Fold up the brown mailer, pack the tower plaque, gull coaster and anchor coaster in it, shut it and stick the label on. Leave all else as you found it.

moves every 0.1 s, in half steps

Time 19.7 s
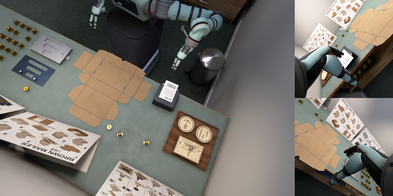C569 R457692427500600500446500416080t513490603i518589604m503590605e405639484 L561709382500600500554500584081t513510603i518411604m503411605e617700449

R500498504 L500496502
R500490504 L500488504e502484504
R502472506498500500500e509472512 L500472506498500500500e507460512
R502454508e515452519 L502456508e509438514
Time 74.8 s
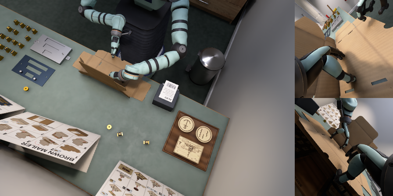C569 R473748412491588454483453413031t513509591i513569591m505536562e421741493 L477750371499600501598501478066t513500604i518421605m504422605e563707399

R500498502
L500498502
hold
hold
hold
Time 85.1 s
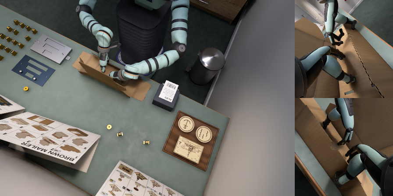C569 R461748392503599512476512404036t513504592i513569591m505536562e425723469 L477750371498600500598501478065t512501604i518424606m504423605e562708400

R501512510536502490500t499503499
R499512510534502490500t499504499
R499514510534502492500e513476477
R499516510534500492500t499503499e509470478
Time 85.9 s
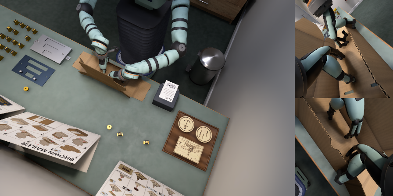C569 R462751395512590542477544413030t512510591i513568589m505536562e429714462 L477750371498600499598501478065t511501604i517424606m504422605e561708400

hold
Ri499503505
Rt501500500
Ri499504506
R500526506
Ri499505506
R500526506t500499499
Ri499506505
R500526506i499507505
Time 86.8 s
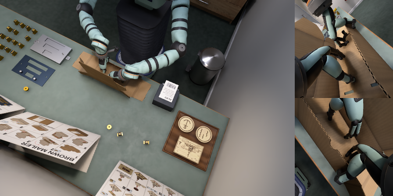C569 R462750395512590542477543413030t513509591i513568591m505536562e429714462 L477750371498600499598501478065t511501604i517424606m504422605e561708400

hold
hold
Ri499508506 L500490498t502500501i500497500m500498501
R500524506i499509505 L508480496502498498500t502504501i500493500m500494501
R501524510 L537482482500490500500t501509499i501491499m500491500
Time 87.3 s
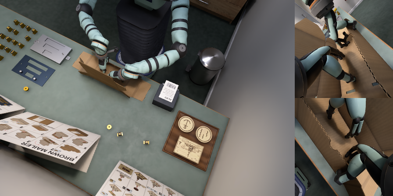C569 R461750394512590542477544413029t513508591i513565591m505536562e429714462 L477748371499600500598501479068t513501605i517420606m504420606e562706399

R503522514508500500500i498513505 L570486468500480500500t500509499i501491499m500490500
R503520512i498514505 L584488462500476500500i500494499
Ri499514504 L584490460500476498500i500497499
Ri499514503 L582492458502476498500t500501500
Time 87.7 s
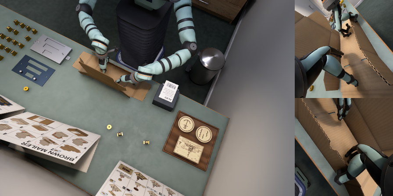C569 R462750395512590542477544413031t513509591i513567593m505536562e428714462 L495745363500600499600500495081t513510603i518411604m504410606e578704401

L582494456502476500500
R498524508t500501500i499514502 L580494452500476500500
L571496448500474498500
L547498437500478498500
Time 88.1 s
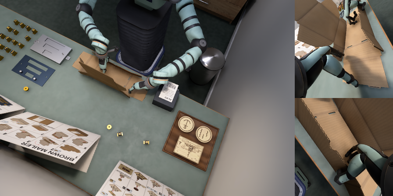C569 R462750395512590542477544413031t513509591i513568592m505536562e428714462 L513744352499600500599501515081t512510603i518414605m504410606e588701403

Ri499514502 L520500429500484498500
Ri499514501 L486502427500494500500
L462504432500504500500
L460502462498514498500
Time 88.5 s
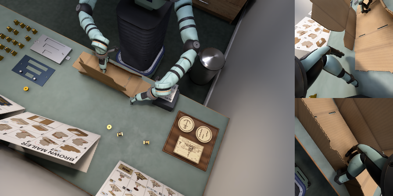C569 R462750395512590542477544413031t513509591i513568591m505536562e428714462 L512744336499600501598501520081t513510603i518415605m504410606e575700399

Rt499500500i499515502 L468500496498524498500
L474500509498528500500
R500520506i499516502 L475500513498526500500
L475500511500526498500
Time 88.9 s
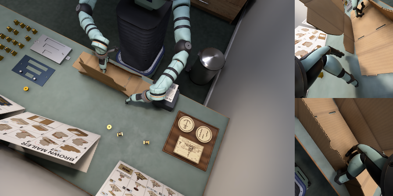C569 R462750395512590543477544413031t513509591i513569591m505536562e428714462 L507744337499600500600501501081t513510603i518415605m504410606e565700397

L479500513500526498500
Ri499516503 L501498526500516500500
L524498541
Ri499517503 L523498553
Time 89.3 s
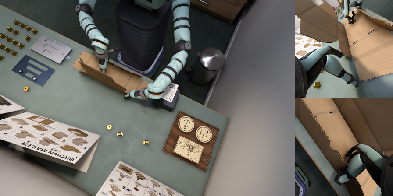C569 R462750395512590543477544413031t512509591i513569591m505536562e428714462 L507744343500600499599500488081t513510603i517414605m504410606e569701398

L511496558500500500500i500496499e567506515
L495504558498500500500i501495498
L483512557494500500500i501494498
L473514551488500503500
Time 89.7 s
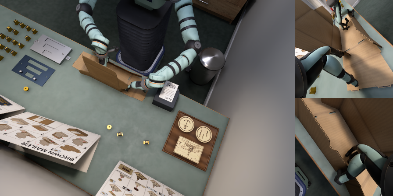C569 R462750395512590543477544413031t512509591i513569591m505536562e428713462 L507744355500600496599500489081t513510603i517413605m504410606e582703402

Rt501500500 L462514548482500503500i501495498
L456516540478500503500
L452518531476502503500i501500500m500499499
L453516514482502503500i500501500
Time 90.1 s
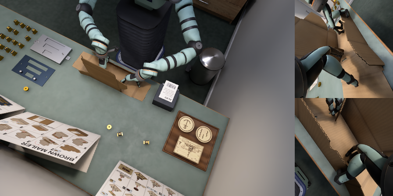C569 R462750395512590542477544413031t513509591i513569591m505536562e428713462 L498748364498598479599500489081t513510603i518411604m504411606e584707404

L458512500490500501500
Ri499517502 L476506495496500500500
L492502498m500498499
Rt499500499
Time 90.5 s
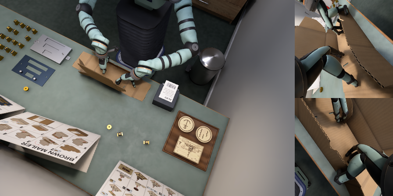C569 R462750395512590542477544413031t513509591i513569591m505536562e428713462 L492749364497597474599500489081t513510603i518414605m503411605e580709403

hold
hold
Rt499500500 L504500498
L532494496510500499500m500499500
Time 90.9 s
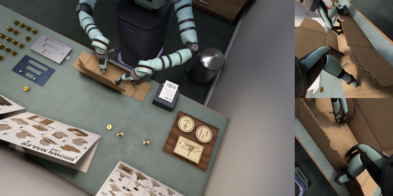C569 R462750395512590542477544413031t513509591i513569591m505536562e429713462 L492749364497597474599500489081t513510603i518414605m504410604e580709403

L560488489522500497500
L562484469528500497500
L554476453530498494500m500500501
L536456464524494493500m500501501
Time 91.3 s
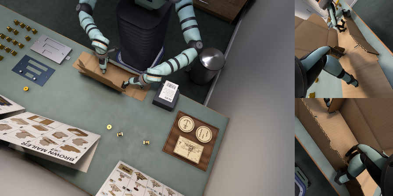C569 R462750395512590542477544413031t512509591i513569591m505536562e428713462 L505746358499600493599500489081t513510603i518414605m504409605e583704402

L519438489513490489500
L505436522507484484500m500501500
L490448547503478480500
R498520506 L473474549503472480500
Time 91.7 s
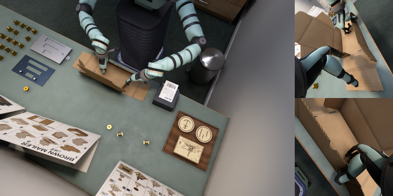C569 R462750395512590542477544413031t512509591i513569591m505536562e428713462 L507733362511599500599489501081t513510603i518414605m504410605e585694400

Rt500500501 L460494544505470482500
Ri500517502 L454502540505472482500
L452506539505472482500
L452506539505470484500
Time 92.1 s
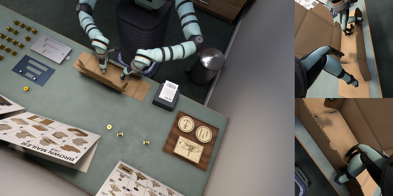C569 R462750396512590543477544413032t512509592i513570591m505536562e428713462 L499733372524597507594475522081t513510603i518414605m504410605e578689398

Rt501500499 L454506538505470484500
L454512536505470484500
L458522536503474484500
L473540523501484490500
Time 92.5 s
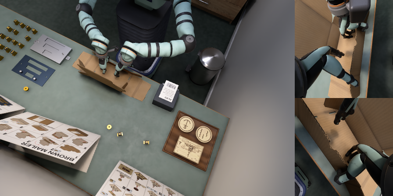C569 R462750396512590542477544413032t514509591i513570591m505536562e428713462 L489736381534593517583462541081t513510603i518414605m504410605e566687395

L491554511502492496500
Rt499500500 L500548504
Ri499516503 L500532504
L500518502
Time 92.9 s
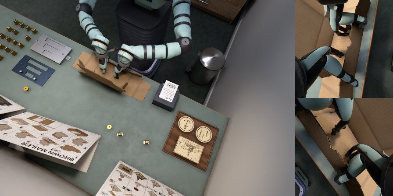C569 R462750396512590542477544413032t513509591i513570591m505536562e428714462 L488745383534592519581461544081t513510603i518414605m503411605e564692396

hold
Rt499500500
Lm501498501
hold
Ri499515502 L502512500m501497501
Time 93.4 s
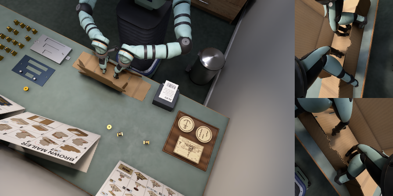C569 R462750396512590542477544413032t513509591i513570592m505536562e428713462 L488745383533593518581462545081t513510603i518414605m503412605e565692396

L502518500
L502520500m501496501
L504520502m501495501
Ri500514502 L504520502m501494501
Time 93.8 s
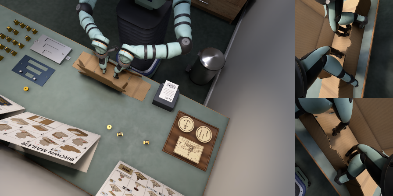C569 R462750396512590542477544413032t512509591i513571592m505536562e429713462 L487746383532593516582464545081t513510603i518414605m503414605e565693396

L504522502m501493501
Lm502492501
Lm502491501
R498522502t500501500i499513502 Lm502490500
Lm502489500
R498516502t500498503i500517504
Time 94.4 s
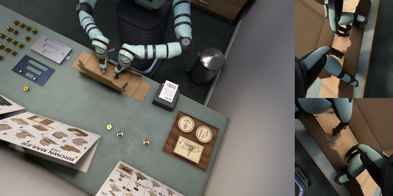C569 R462750396512590542477544413031t512509591i513571592m505536562e429713462 L487746383532594516582465545081t513510603i518414605m503414605e565693396

R496490500t502491508i502523508 Lm502488500
R496458500t501486512i502524509 L504524500
R498434504506498500500t499483509i504517506 Lm502486499
R499424514502494500500t501488505i502501504 L506522504m502484499
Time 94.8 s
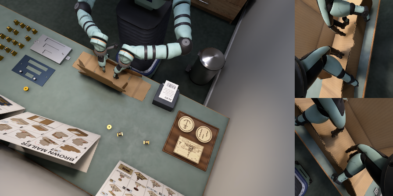C569 R462741396512589545478546414057t513496603i515594601m505536562e427709460 L487746382531594516582465545081t513511603i518414605m504416606e565693396

R489440529494482498500t500495501i499496503 Lm501482498
R478464537488472499500t500498500i497496502 Lm501481497
R470482542484468499500 Lm501481497
R468492542484468499500 Lm501481497
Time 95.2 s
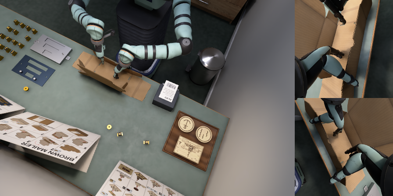C569 R457732404504593538494538408060t513490603i513589604m505536562e418709466 L487746382531594516582465545081t513511603i518414605m504414606e565693396

R470494542484468499500e466540546 Lm500480496
R470494542484466499500 Lm500479496
R468496542484466499500
R468498540484468499500 Lm500478495
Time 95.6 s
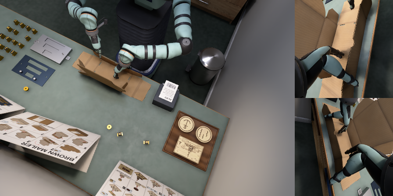C569 R452731412498596527515527405061t513489603i513589604m505536562e410718476 L487746382532594516582465545081t513511603i518414605m504414606e565693396

R470500542484468497500 Lm500477495
R472504542482468495500e489548559
R476510539480470493500 Lm500477494
R478514537482472491500 Lm500476494
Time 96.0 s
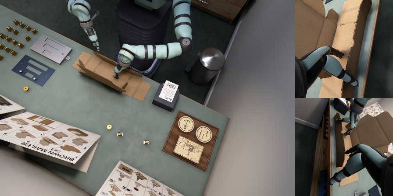C569 R445731422497600509541509409061t513489603i513589604m505536562e407728490 L487746383532594516582465545081t513511603i518414605m504414606e565693396

R478522531484470491500
R477532523488468493500 Lm500476493
R476546505496468498500e522534529 Lm500475493
R475554485502468502500
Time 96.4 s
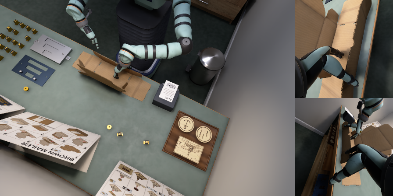C569 R440738427501600499562499422061t513489603i513589604m505536562e410737500 L487746383532593516582464545081t513511603i518413605m503413605e565693396

R470536468502480502500
R468512458 Lm501475493
R477500449 Lt500499500
R489500444500500502500 Lm500474492
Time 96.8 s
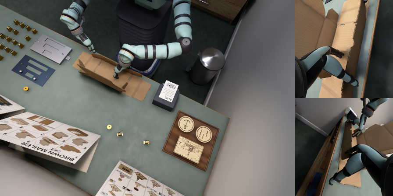C569 R434743418501600500569500428060t513489603i514588604m505536562e411735495 L487746383532593516582464545081t513510603i518413605m504413605e565693396

R503508446e524494459
R515516449500500500500i499502499e532500462 Lt500501500
R528518456502500498500i499502499e530500466
R536516464504502494500e529498470
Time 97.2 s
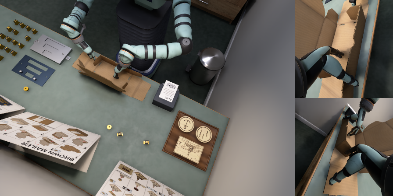C569 R437746407501600502570500428059t513489603i513586605m505536562e417734486 L487746383532593516582464545081t513511603i518413605m503413605e565693396

R545514474508502492500i499505498e529498474
R549510483510500491500i500508497 Lm501474493
R546510494508500492500i500508497 Lt498496501
R536508502504500494500i501507497
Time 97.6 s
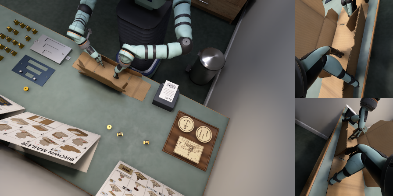C569 R448749404507599508569501428060t513489603i512587604m505536562e422734482 L488746383532593516582464545081t514512603i518413605m504412605e565693396

R520504505 Lm500475493
R506502502i501505498 Lt498498501
hold
R494500498
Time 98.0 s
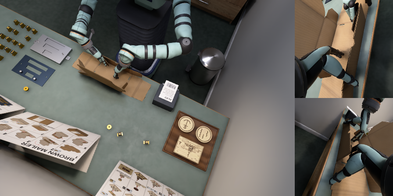C569 R451749405509599508569500428061t513489603i513590603m505536562e423735482 L488746383532593516582464545081t512511603i518413605m504412605e565693396

R468500496496500504500i501503499
R438498495493500510500
R426492504491500511500i500499500
R422486510491500511500i500497501e471498522
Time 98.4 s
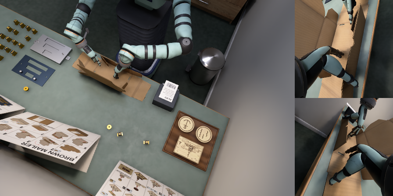C569 R440748405503600503569500428062t513489603i513592603m505536562e419733484 L488746383532593516582464545081t512511603i518413605m504412605e565693396

R420478500494500506500e472486505 Lt500497501
R419474484498500502500e471468487
R418480468e479456473 Lt500497501
R420490456
